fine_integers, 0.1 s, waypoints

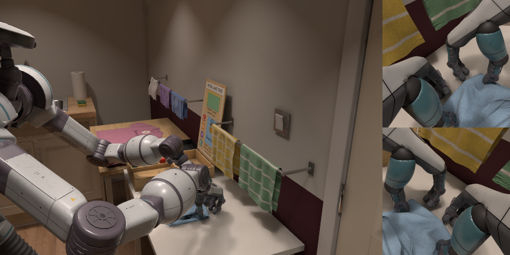R 763 -3 825, -11 15 -98, 85 53 -1, 40, tips 21 27 152, 30 88 155, 5 88 155. L 743 89 826, -3 -18 -98, -99 15 0, 40, tips 21 -28 153, 30 -88 155, 6 -88 155. Base. Camera 564 -1111 1543, 12 94 -31, 99 -13 -1
76256,-282,82455,-14366,-25957,-1230,4050,2111,2744,15215,2986,8821,15479,549,8848,15458,74304,8884,82607,19570,-22703,1712,3979,2146,-2792,15333,2952,-8808,15469,604,-8814,15459,0,0,0

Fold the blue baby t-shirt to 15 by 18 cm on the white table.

76316,-266,82154,-14315,-25802,-1067,4122,2123,2674,15231,2982,8783,15474,553,8882,15454,74317,8809,82297,19601,-22547,1634,4140,2139,-2586,15335,2949,-8814,15466,608,-8820,15455,-13,12,-2
